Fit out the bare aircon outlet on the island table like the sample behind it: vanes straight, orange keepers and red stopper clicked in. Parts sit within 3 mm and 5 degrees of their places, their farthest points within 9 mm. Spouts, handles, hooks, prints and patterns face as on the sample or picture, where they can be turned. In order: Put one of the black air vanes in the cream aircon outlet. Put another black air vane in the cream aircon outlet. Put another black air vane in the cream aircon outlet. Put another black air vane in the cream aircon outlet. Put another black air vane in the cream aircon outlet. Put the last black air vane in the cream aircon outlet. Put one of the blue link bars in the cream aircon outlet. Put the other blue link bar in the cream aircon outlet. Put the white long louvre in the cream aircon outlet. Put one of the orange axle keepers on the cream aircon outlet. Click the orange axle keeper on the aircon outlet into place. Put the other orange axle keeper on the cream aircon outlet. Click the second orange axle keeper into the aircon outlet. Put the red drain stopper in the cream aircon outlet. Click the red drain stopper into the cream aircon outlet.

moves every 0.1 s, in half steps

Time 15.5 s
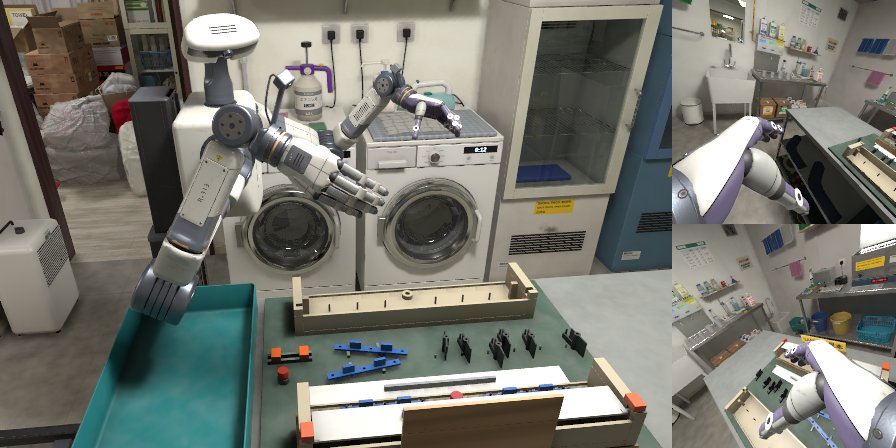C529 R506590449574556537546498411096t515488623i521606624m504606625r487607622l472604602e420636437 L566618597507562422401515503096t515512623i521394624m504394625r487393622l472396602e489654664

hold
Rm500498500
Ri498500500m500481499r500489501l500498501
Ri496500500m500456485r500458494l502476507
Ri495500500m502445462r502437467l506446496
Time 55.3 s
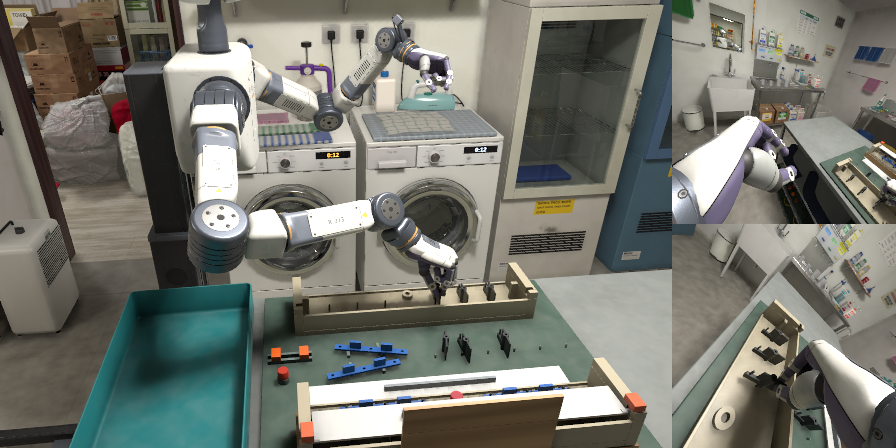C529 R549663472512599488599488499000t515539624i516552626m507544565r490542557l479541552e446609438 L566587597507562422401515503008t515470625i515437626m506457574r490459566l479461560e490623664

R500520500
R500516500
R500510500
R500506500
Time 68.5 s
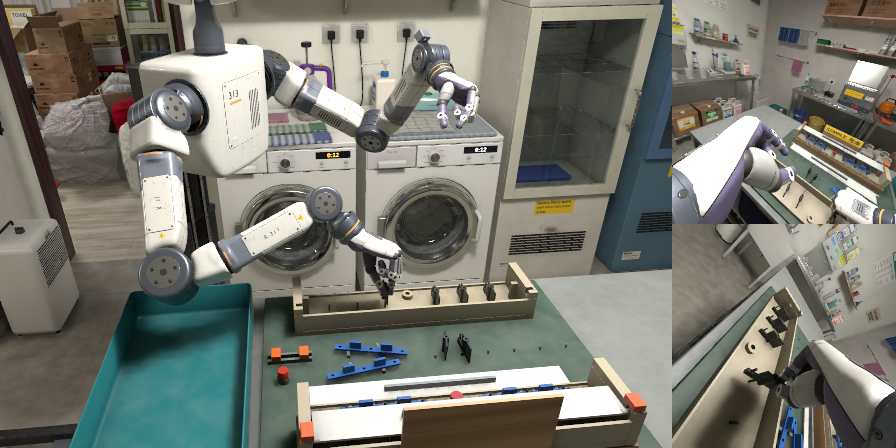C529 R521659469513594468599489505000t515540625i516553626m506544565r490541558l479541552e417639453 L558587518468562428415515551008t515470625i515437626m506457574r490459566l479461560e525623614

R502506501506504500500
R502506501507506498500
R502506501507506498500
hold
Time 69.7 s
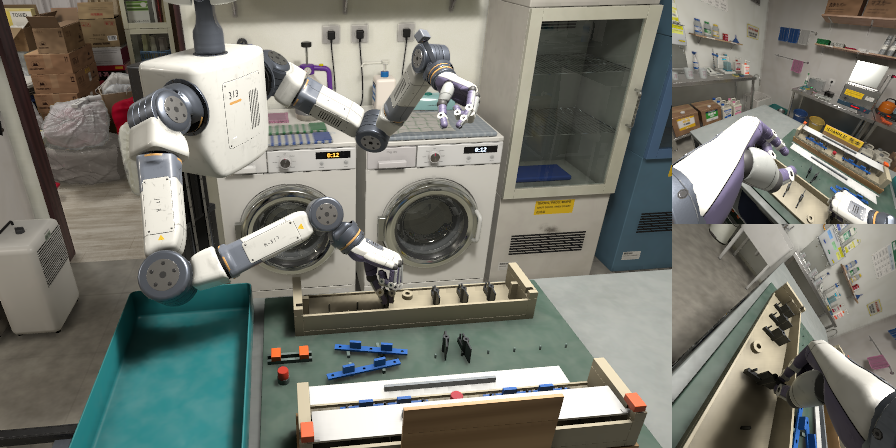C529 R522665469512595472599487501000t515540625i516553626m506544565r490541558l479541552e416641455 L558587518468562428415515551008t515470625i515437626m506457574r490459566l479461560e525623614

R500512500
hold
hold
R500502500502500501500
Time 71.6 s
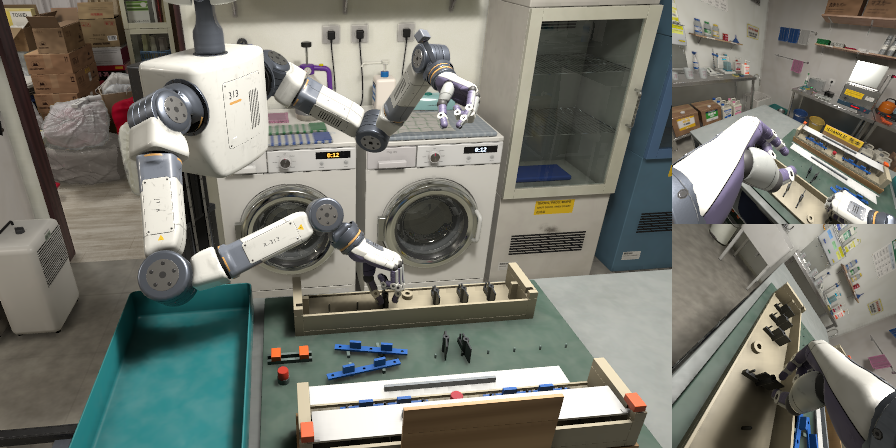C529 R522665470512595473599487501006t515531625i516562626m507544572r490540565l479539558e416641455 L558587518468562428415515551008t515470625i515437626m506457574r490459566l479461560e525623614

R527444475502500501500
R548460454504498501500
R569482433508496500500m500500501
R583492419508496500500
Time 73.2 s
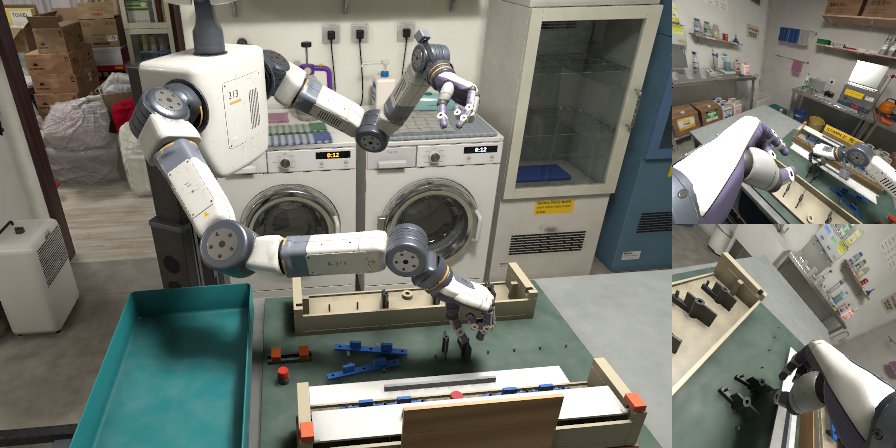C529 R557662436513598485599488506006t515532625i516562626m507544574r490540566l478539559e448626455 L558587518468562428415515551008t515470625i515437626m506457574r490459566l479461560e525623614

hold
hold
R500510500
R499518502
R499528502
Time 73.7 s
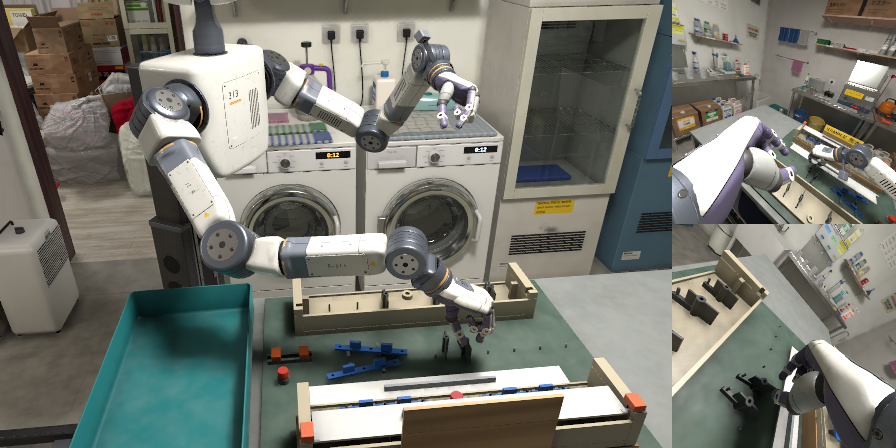C529 R557664436513598485599488506006t515532625i516562626m507544574r490540566l478539559e448626456 L558587518468562428415515551008t515470625i515437626m506457574r490459566l479461560e525623614

R499530502
R500530500
R500524500
R500514500
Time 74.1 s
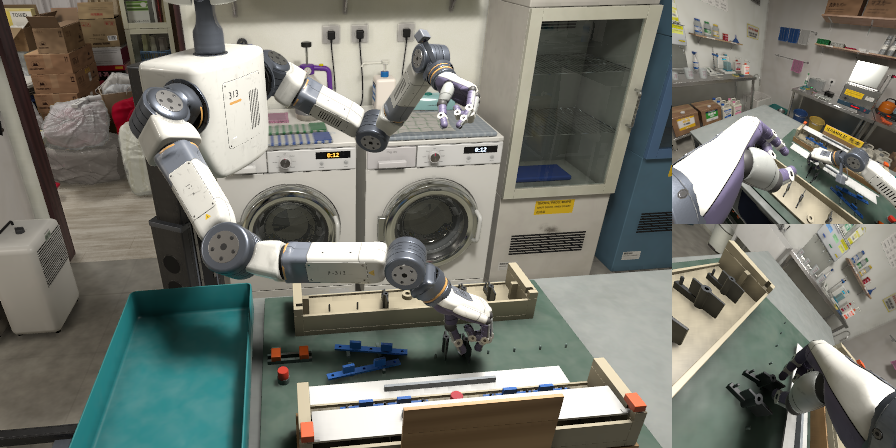C529 R557669436513598485599488506006t515532625i516562626m507544574r490540566l478539559e448628457 L558587518468562428415515551008t515470625i515437626m506457574r490459566l479461560e525623614

hold
hold
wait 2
Rt500506500i500495500
hold
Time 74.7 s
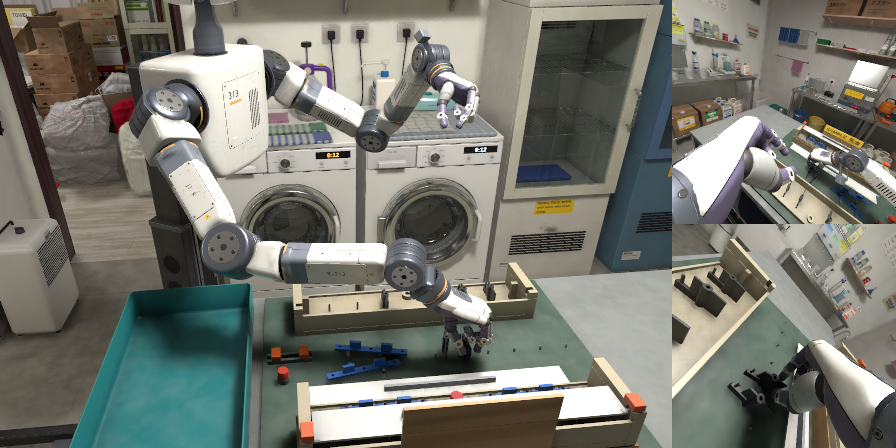C529 R557669436513598485599488506002t515534625i516560626m507544574r490540566l478539559e447628457 L558587518468562428415515551008t515470625i515437626m506457574r490459566l479461560e525623614

Rt500506500i501494500
Rt500506500i501494500
Rt500506500i501494500
Rt500504499i500497499
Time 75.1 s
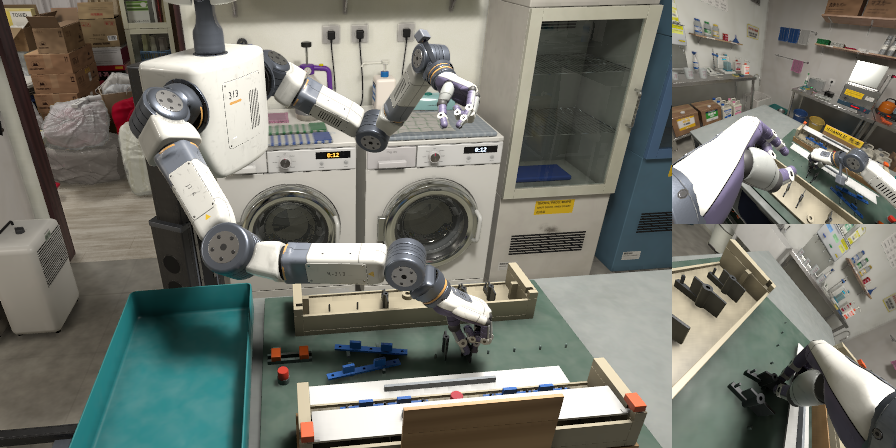C529 R557669436513598485599488506000t515540625i516555627m507544574r490540566l478539559e447628457 L558587518468562428415515551008t515470625i515437626m506457574r490459566l479461560e525623614

Rt501507497i501493497m500500498r500500498l501500499
Rt501508496i501492496m500500497r500500497l501500497
R500498500t501510496i501495497m500500497r500500497
R500488500t501510497m500500497r500500497l500500498
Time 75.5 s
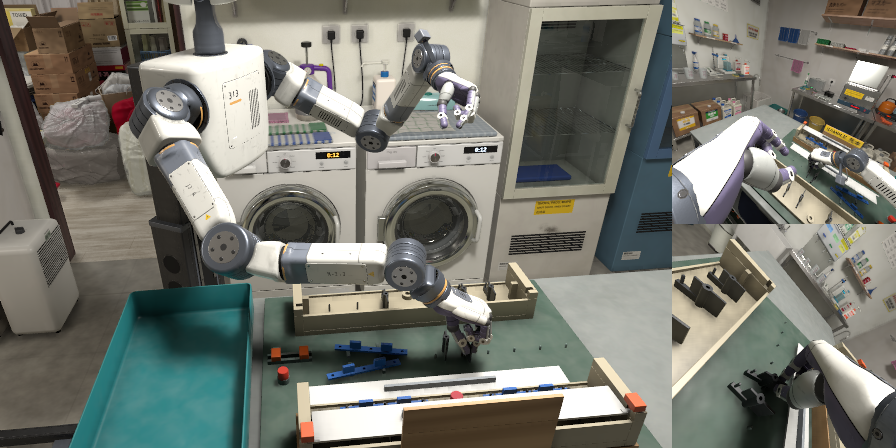C529 R557669436513598485599488506000t515540624i516554625m507544571r490540563l479540556e447628457 L558587518468562428415515551008t515470625i515437626m506457574r490459566l479461560e525623614

R500468500t501508498m500500497r500500497l500500498
R500448500
R493432504i501492498m500500497r500500497l500501498
R479426513
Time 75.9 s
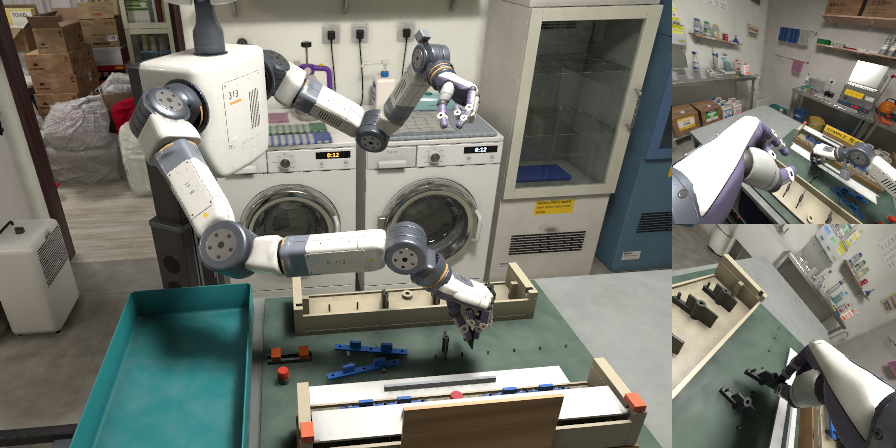C529 R556659436513598485599488505000t515541624i516555626m507544567r490540560l478540554e447626455 L558587518468562428415515551008t515470625i515437626m506457574r490459566l479461560e525623614

R456436528500502500500m500500497r500501498l500501498
R430460544
R410482556e415524472
R402494562m500500499r499501499
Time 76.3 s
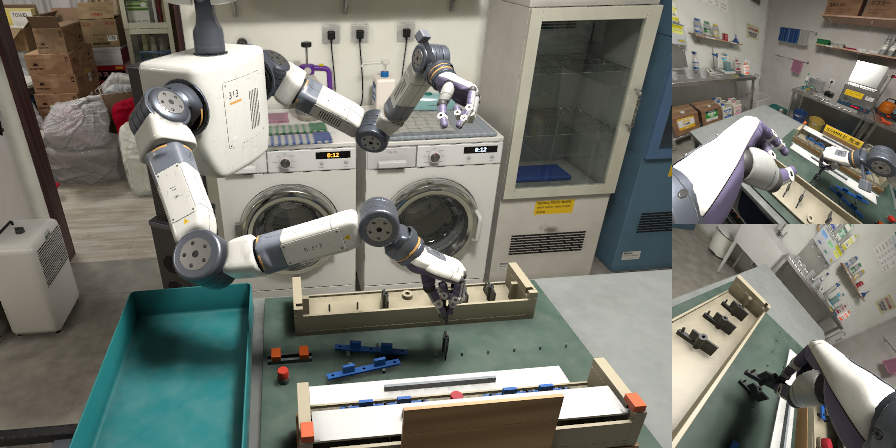C529 R543652444513598484599488505000t515541624i516554626m507544565r490541558l478541553e437628451 L558587518468562428415515551008t515470625i515437626m506457574r490459566l479461560e525623614

R399500565
R399504565
R399502565502502501500
R399502563
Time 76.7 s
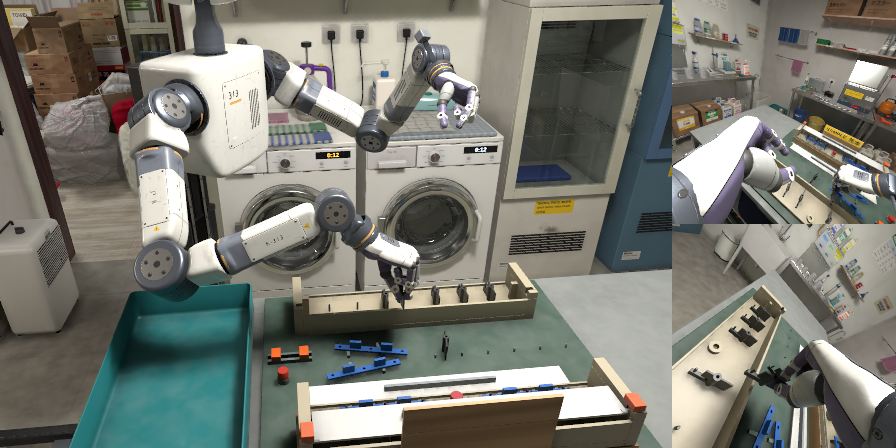C529 R525652456513598484599487504000t515541624i516554626m507544565r490541558l478541552e419632447 L558587518468562428415515551008t515470625i515437626m506457574r490459566l479461560e525623614

R404502563
R412502557
R427512547499500502500
R448530532
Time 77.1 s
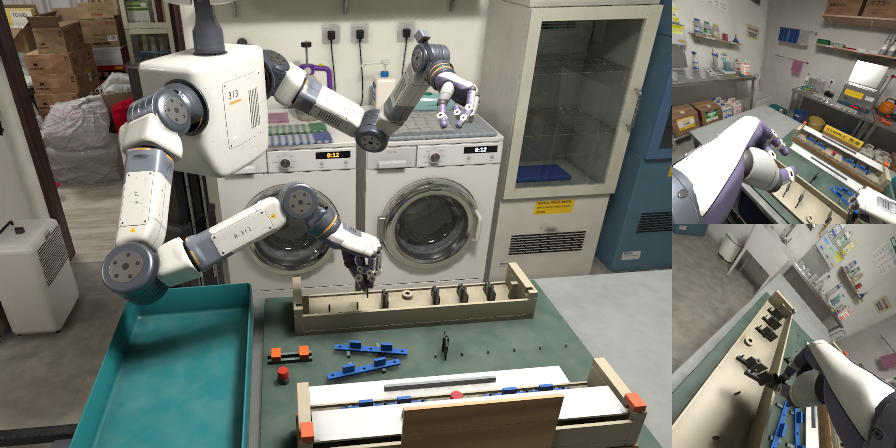C529 R510652465513598484599487503000t515541624i516554626m507544565r490541558l478541552e405633446 L558587518468562428415515551008t515470625i515437626m506457574r490459566l479461560e525623614

R471540518
R489536507
R498524501
R502514501
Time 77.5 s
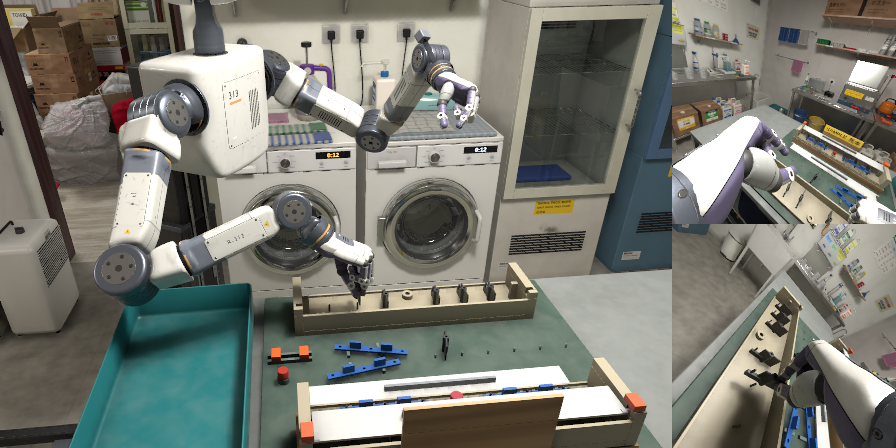C529 R506659468513598484599488503000t515541624i516554626m507544565r490541558l478541552e400634448 L558587518468562428415515551008t515470625i515437626m506457574r490459566l479461560e525623614

hold
hold
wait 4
R500504500500504500500
R498506499502506501500
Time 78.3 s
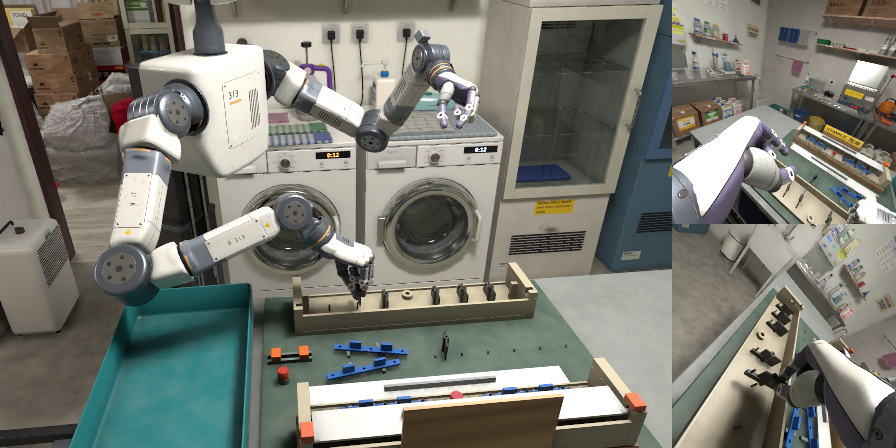C529 R506660468512598484599488503000t515541624i516554626m507544565r490541558l478541552e401635448 L558587518468562428415515551008t515470625i515437626m506457574r490459566l479461560e525623614

R498510501501508502500
R498508499499506502500
R500510500499504502500
R500510500
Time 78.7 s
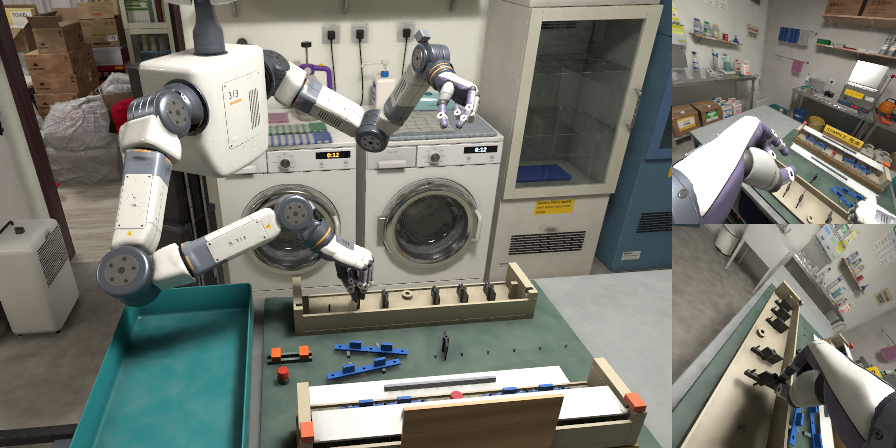C529 R506661468511598484599489499000t515541624i516554626m507544565r490541558l478541552e401636449 L558587518468562428415515551008t515470625i515437626m506457574r490459566l479461560e525623614

R500512500
R499512502
R500514500
R500518500
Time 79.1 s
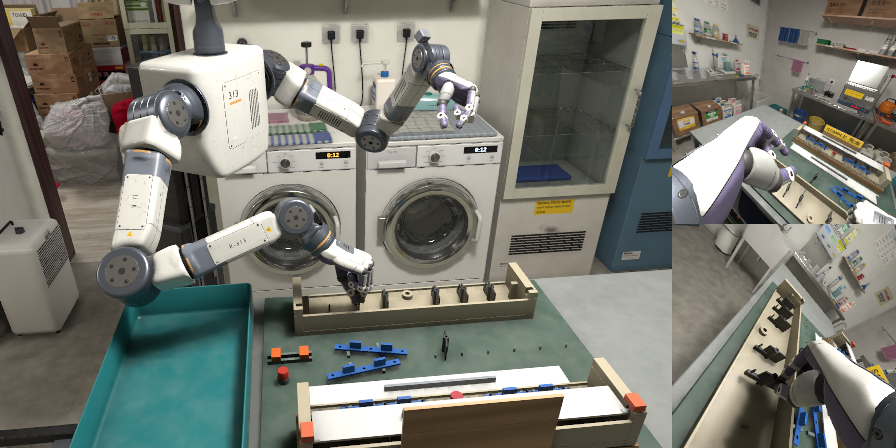C529 R506663468511598484599489499000t515541624i516554626m507544565r490541558l478541552e400637450 L558587518468562428415515551008t515470625i515437626m506457574r490459566l479461560e525623614

R500520500
R500518500
R500510500
R500504500
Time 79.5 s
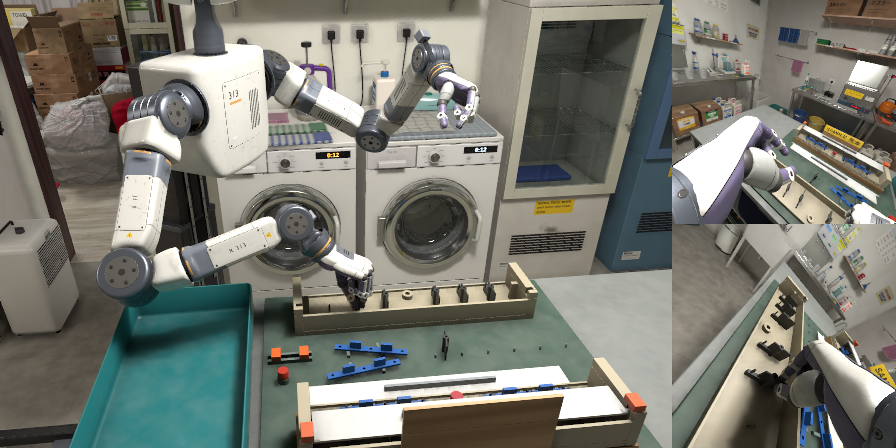C529 R506667468511598484599489499000t515541624i516554626m507544565r490541558l478541552e400637450 L558587518468562428415515551008t515470625i515437626m506457574r490459566l479461560e525623614

R500502500
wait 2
Rt501503499i501496499
Rt501500500i500500501
Rt500498500i500502500
Rt500496500i499504499
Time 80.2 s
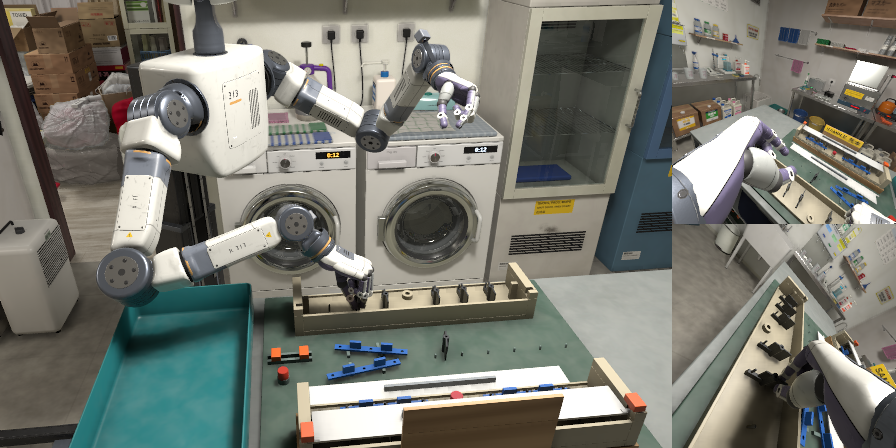C529 R506667468510598484599489499000t515539625i516556626m507544565r490541558l478541552e400638450 L558587518468562428415515551008t515470625i515437626m506457574r490459566l479461560e525623614

Rt500492500i499508499m500500502r500500502l500500502
Ri499507500r500498503l500500503
Ri499503500m500497505r500499506l500500503
Rm500498505l500500503
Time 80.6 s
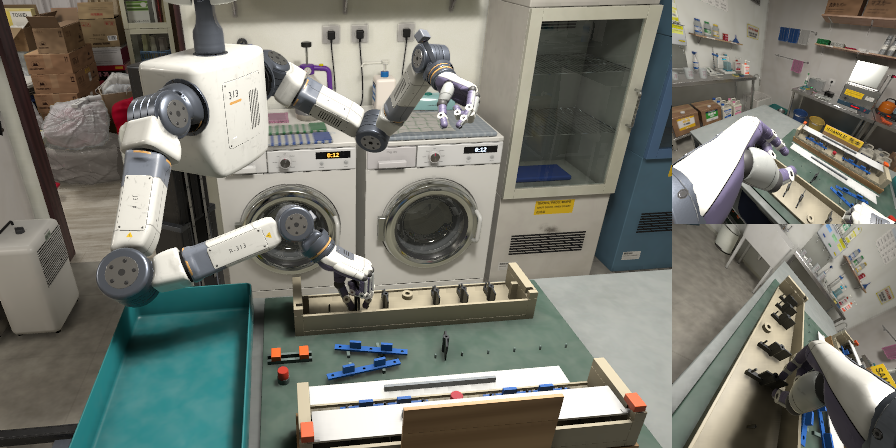C529 R506667468510598484599489499005t515532625i515562626m507542569r490540562l478541556e400638450 L558587518468562428415515551008t515470625i515437626m506457574r490459566l479461560e525623614

R500494500i500499500
R500484500m500500502r500500502l500500502
R505466497m500500502r500500502
R511446493500502500500
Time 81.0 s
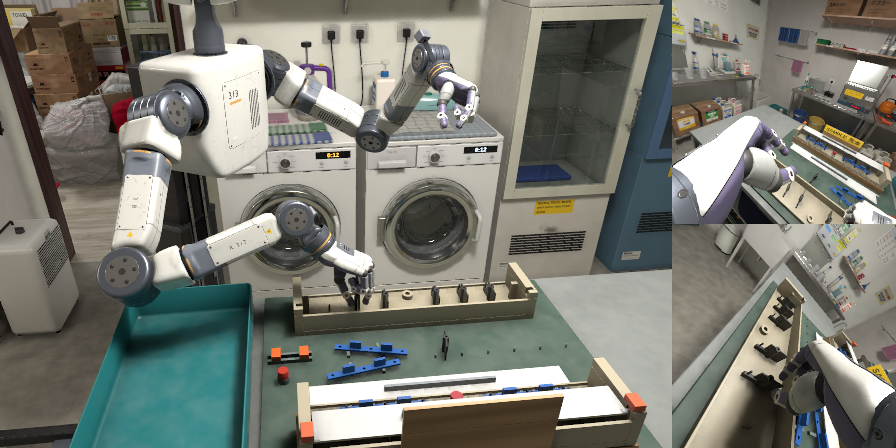C529 R507663468511598484599489499005t515532625i515562626m507542572r490540565l478541558e400637450 L558587518468562428415515551008t515470625i515437626m506457574r490459566l479461560e525623614

R530442478500504500500m499501502l501499501
R555458458500508500500
R581480439500510500500
R594494431500512500500m500501501
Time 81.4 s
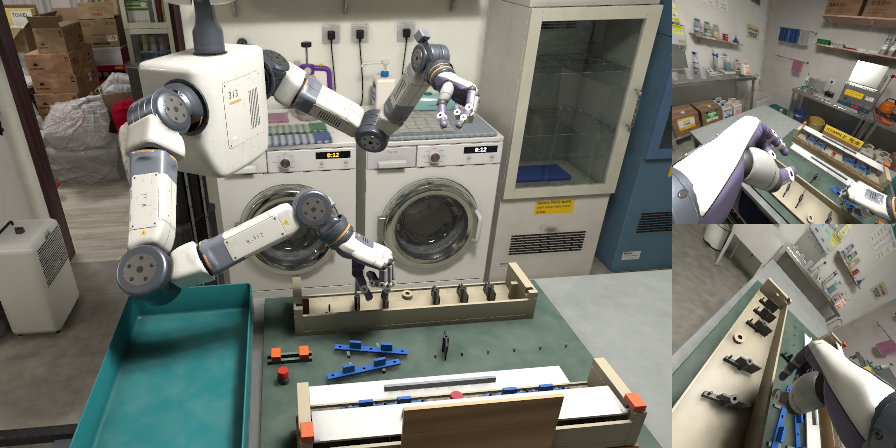C529 R517656459510598484599489493005t515532625i515561626m506543573r490540566l478540559e410635449 L558587518468562428415515551008t515470625i515437626m506457574r490459566l479461560e525623614

R600498426501514498500l500499501
R601500424499514498500
R598500425499514498500
R593500428499512498500
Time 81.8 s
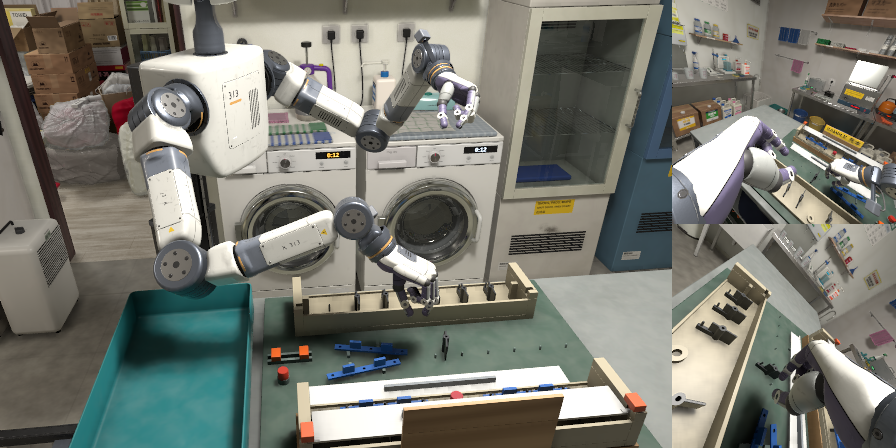C529 R534656447509598483598489486005t515532625i515561626m506543574r490540566l478539560e427634451 L558587518468562428415515551008t515470625i515437626m506457574r490459566l479461560e525623614

R581508439499512498500l501500500
R560522455498508499500
R537530474498506499500
R517530486
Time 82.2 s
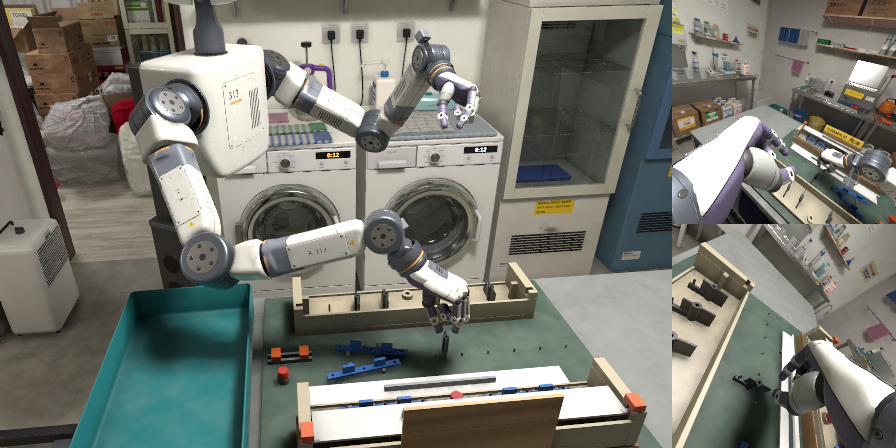C529 R546659438508598483597489480005t515532625i515561626m506543574r490540566l479539560e438631454 L558587518468562428415515551008t515470625i515437626m506457574r490459566l479461560e525623614

R504524495
R498514499
hold
R500502500
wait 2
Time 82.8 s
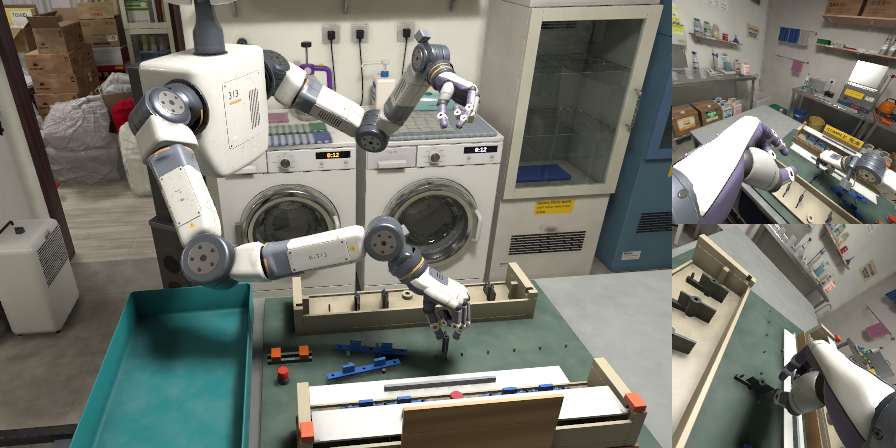C529 R547662438508598482597488480005t515532625i515561626m506543574r490540566l479539560e438632455 L558587518468562428415515551008t515470625i515437626m506457574r490459566l479461560e525623614

R499508502
R499518502
R499528502
R500530500
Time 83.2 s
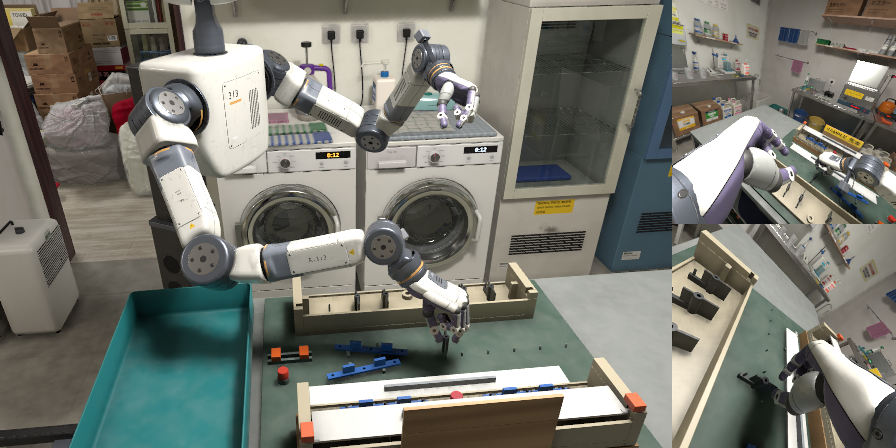C529 R547665438508598482597488480005t515532625i515561626m506543574r490540566l479539560e438633456 L558587518468562428415515551008t515470625i515437626m506457574r490459566l479461560e525623614

R500528500
R500524500
R499516502
hold
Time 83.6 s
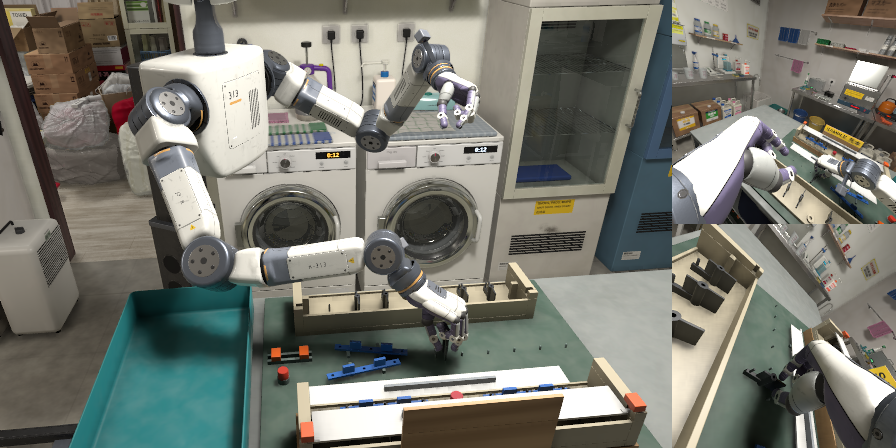C529 R547669438508598482597488480005t515532625i515561626m506543574r490540566l479539560e437635457 L558587518468562428415515551008t515470625i515437626m506457574r490459566l479461560e525623614

hold
hold
hold
Rt500506500i500494500
hold
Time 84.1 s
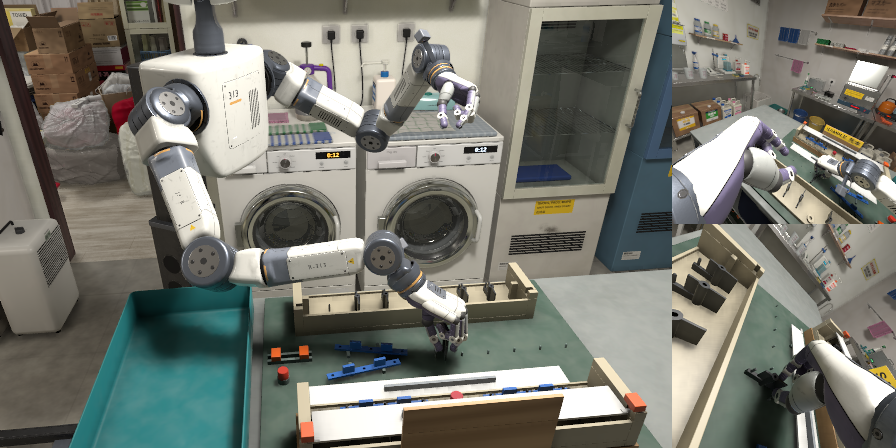C529 R546670438508598482597488480001t515534625i516559626m506543574r490540566l479539560e437635457 L558587518468562428415515551008t515470625i515437626m506457574r490459566l479461560e525623614

Rt500506500i501494500
Rt500505500i501494500
Rt500505500i501495500
Rt500502499i500497499
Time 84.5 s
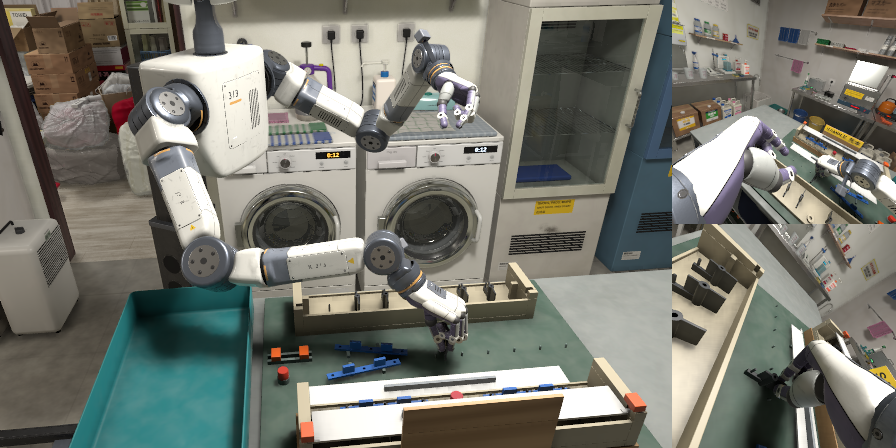C529 R547669438508598482597488480000t515539625i516554626m506543574r490540566l479539560e437635457 L558587518468562428415515551008t515470625i515437626m506457574r490459566l479461560e525623614

Rt501506497i501493497m500500498r500500499l500500499
Rt501508497i501493497m500500497r500500497l500500497
R500496500i501496498m500500497l501500497
R500486500m500500497r500500497
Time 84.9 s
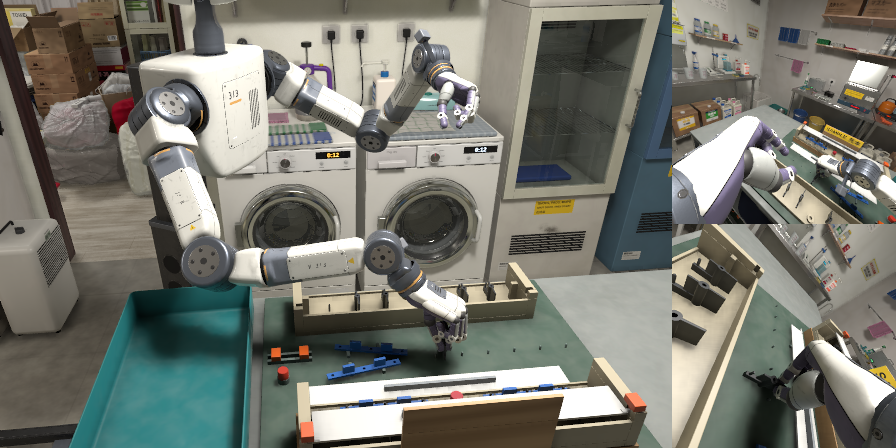C529 R547669438508598482597488480000t515537625i517550625m506544571r490540563l479539557e437635457 L558587518468562428415515551008t515470625i515437626m506457574r490459566l479461560e525623614

R500468500m500500497r500500497l501501498
R500448500
R491432503i500498498m500500497r500500497l500500498
R476426511500498500500m500500497r500501497l500500498
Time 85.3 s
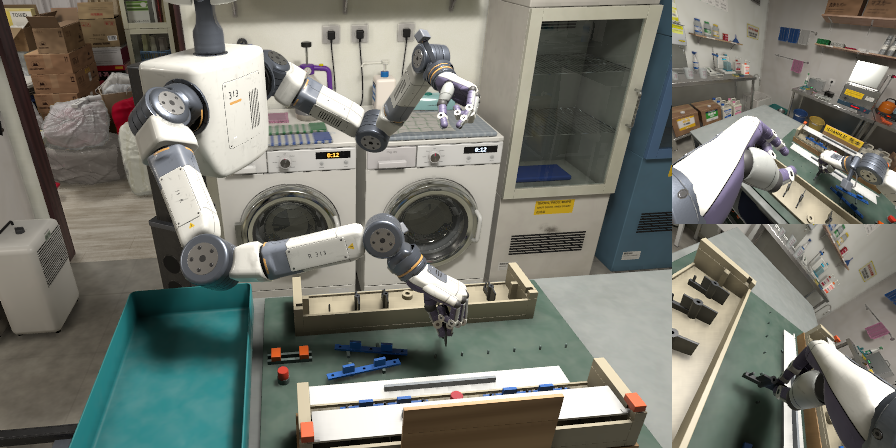C529 R546659439508598482597488480000t515537625i517550625m506544567r490540560l479540554e438633455 L558587518468562428415515551008t515470625i515437626m506457574r490459566l479461560e525623614

R449436524500494500500
R423460539500490500500t502509497m500501498l500501498e430502468
R403484550500488500500
R393496555502486501500r500501499l500501499
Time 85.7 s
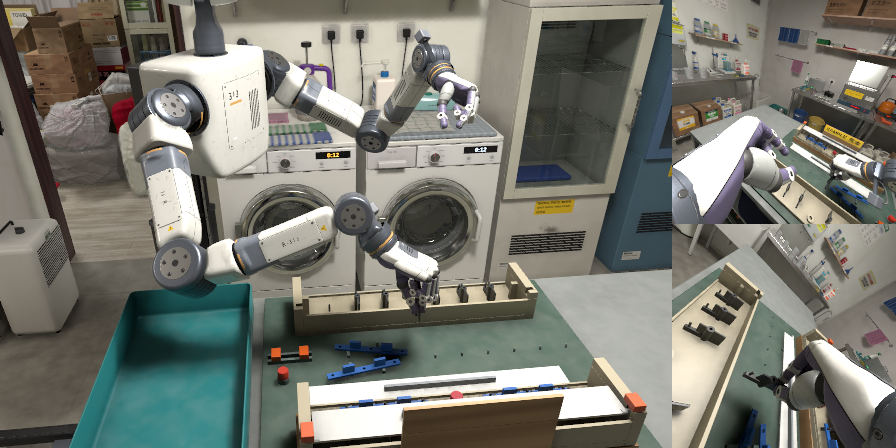C529 R531652446510598482598487486000t515537625i517550625m506545565r490541558l478541552e427632449 L558587518468562428415515551008t515470625i515437626m506457574r490459566l479461560e525623614

R391500557502486501500
R391502557502486501500
R393504557501486502500
R391502557501486502500
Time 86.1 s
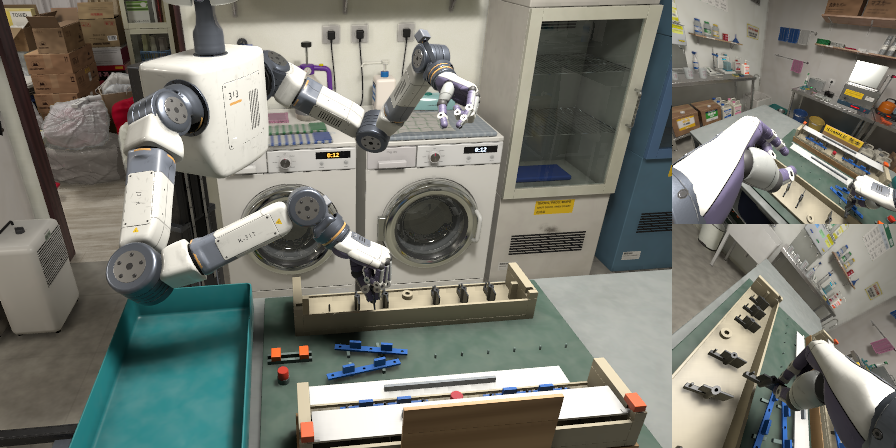C529 R511652456511598483599488495000t515537625i517550625m506545565r490542558l478541552e407632446 L558587518468562428415515551008t515470625i515437626m506457574r490459566l479461560e525623614

R396502554500488500500
R401502551500488500500
R420512543502490501500
R443530531501492502500
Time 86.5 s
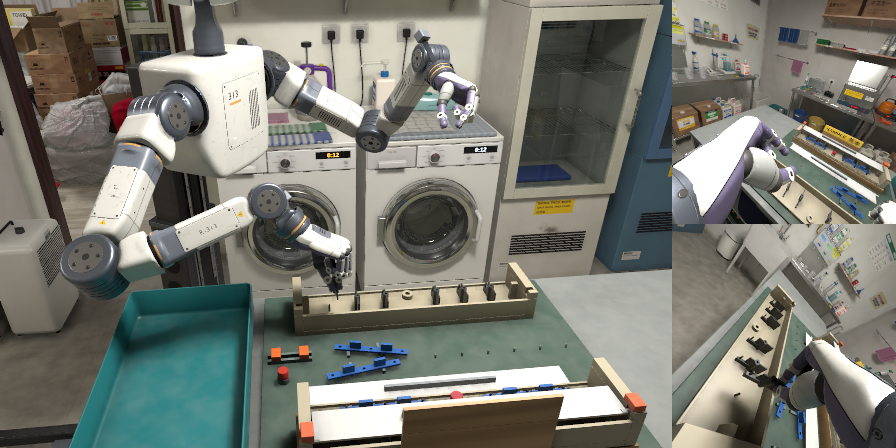C529 R494653465513598484599487502000t515537625i517550625m506545565r490542558l478541552e390627444 L558587518468562428415515551008t515470625i515437626m506457574r490459566l479461560e525623614

R468540517
R488538507
R498524501
R500514500
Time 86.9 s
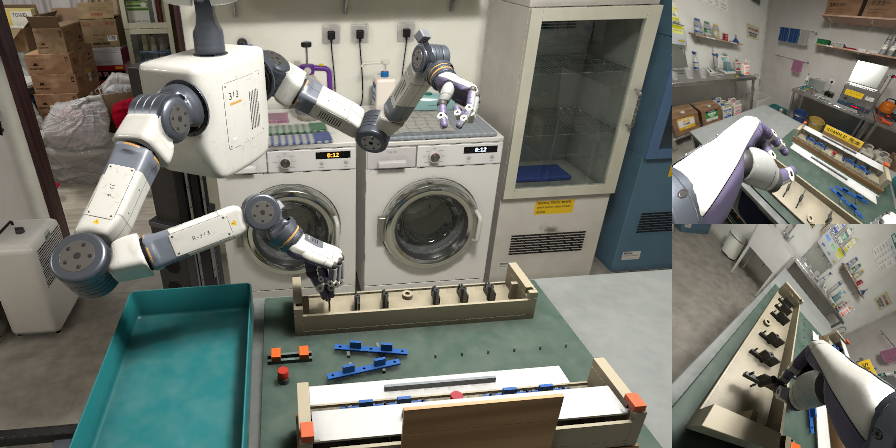C529 R491659466512598485599488503000t515537625i517550625m506545565r490542558l478541552e384627445 L558587518468562428415515551008t515470625i515437626m506457574r490459566l479461560e525623614

R500506500
hold
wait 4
R500502500
R502502501501502502500
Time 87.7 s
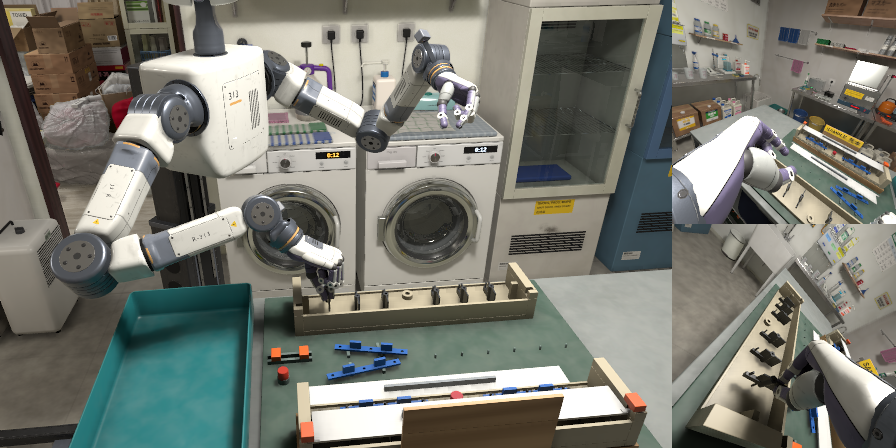C529 R491659466512598485599488503000t515537625i517550625m506545565r490542558l478541552e384627445 L558587518468562428415515551008t515470625i515437626m506457574r490459566l479461560e525623614

R504506501500504506500
R506506502501508509500
R506506502500506508500
R504504501500506506500
